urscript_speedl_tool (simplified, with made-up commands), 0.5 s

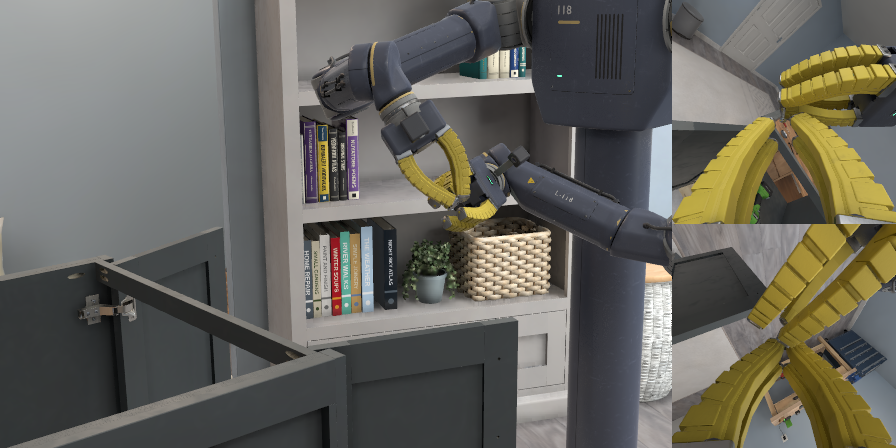R 177 317 1463, 51 81 -30, 86 -49 12, 0. L 166 337 1505, -47 6 -88, -50 -84 21, 17. Camera 1341, -1 23 97, 100 3 0

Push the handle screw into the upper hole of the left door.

right: speedl(in_tool([0.000, 0.000, 0.000, 0.00, 0.00, 0.00]), a=5)
right: rq_move(255)
left: speedl(in_tool([0.013, 0.001, 0.019, 0.00, 0.00, 0.00]), a=5)
left: rq_move(218)
